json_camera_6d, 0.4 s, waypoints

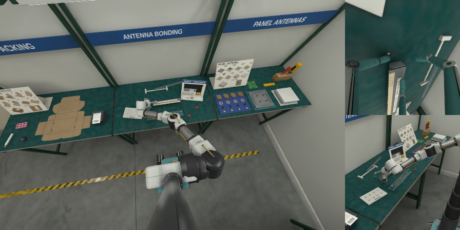R -230 -135 1299, 17 -16 97, 23 -95 -19, 74, tips 0 -43 199, 38 22 199, -38 22 199. Base. Camera 1161, 0 -41 -91
{"arm": {"position": [-0.230, -0.135, 1.299], "rotation": [-0.958, -0.259, 0.126, 0.232, -0.953, -0.195], "gripper": 0.074, "thumb": [0.000, -0.043, 0.199], "index": [0.038, 0.022, 0.199], "middle": [-0.038, 0.022, 0.199]}, "base": [0.000, 0.000, 0.000]}

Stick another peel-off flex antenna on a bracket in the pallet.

{"arm": {"position": [-0.229, -0.137, 1.301], "rotation": [-0.913, -0.368, 0.176, 0.332, -0.921, -0.205], "gripper": 0.077, "thumb": [0.000, -0.047, 0.200], "index": [0.038, 0.022, 0.199], "middle": [-0.038, 0.022, 0.199]}, "base": [0.000, 0.000, 0.000]}
